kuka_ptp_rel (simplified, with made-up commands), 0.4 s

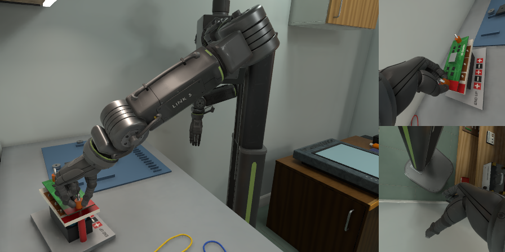R joints -58 10 -3 131 3 -72 -75, 86 -249 804, -5 -60 -80, 10 79 -60, 81, tips 13 -10 103, 18 89 104, 3 90 105, -11 90 102, -24 88 86. L joints 54 94 -88 82 132 -23 -46, 408 587 972, 4 -2 -100, -100 7 -4, 8, tips 12 -29 104, 20 -51 105, 5 -49 105, -9 -36 47, -18 -35 43. Torso joints 844. Base. Camera 220 1046 1285, -6 -95 -31, -100 5 3

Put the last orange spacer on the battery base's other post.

L: PTP_REL {A1 -0.04, A2 -0.09, A3 -0.09, A4 -0.07, A5 0.19, A6 0.12, A7 -0.20}
L: GRIP(14.0)
L: SET_thumb({thumb_x -0.7, thumb_y 6.7, thumb_z 1.2})
L: SET_index({index_x 1.1, index_y -5.8, index_z 1.2})
L: SET_middle({middle_x 0.0, middle_y -5.3, middle_z 1.2})
